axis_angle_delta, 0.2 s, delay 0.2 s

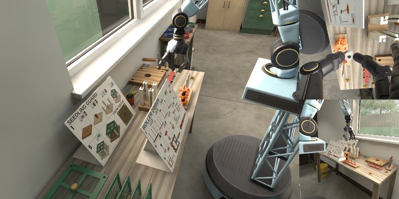R 557 195 306, 1 1 -100, 100 8 1, 17, tips 0 -22 176, 30 99 175, 0 19 178, -30 99 175. Camera 125 1133 877, 44 -66 -61, -84 -54 -3

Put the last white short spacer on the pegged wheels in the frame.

position: -3.3 -5.1 -3.6; rotation: -0.10 0.04 0.99 6.7; gripper: 0.2; thumb: 0.0 0.6 -0.2; index: 0.0 0.0 0.0; middle: 0.0 -0.9 -0.3; ring: 0.0 0.0 0.0
